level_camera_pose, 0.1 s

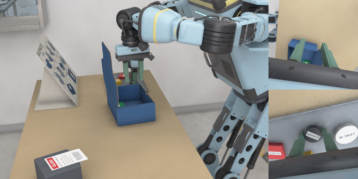R -36 668 1826, -8 100 -1, 16 0 -99, 40. L -23 449 1266, 1 100 0, -97 1 -25, 39. Base. Camera 1487, -2 36 93, 100 5 0
R491667707492600499516500401040 L494612567501600500403501475039 B500500500

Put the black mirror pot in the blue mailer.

R491664707492600499516500401035
